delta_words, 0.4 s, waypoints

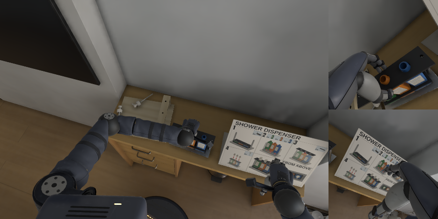R 335 852 144, 0 100 0, 42 0 91, 96, tips 15 -12 123, 21 106 124, 4 106 125, -13 107 122, -28 104 102. L 87 1024 393, -2 100 0, -37 0 -93, 50, tips 15 -14 124, 24 -79 125, 6 -79 125, -10 -43 56, -22 -42 51. Base. Camera 1995, -5 89 46, 100 6 0

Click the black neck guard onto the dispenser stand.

R right 0 L down 6 close 15t501489499i499505500m500505499r500500500l501501501 B500500500
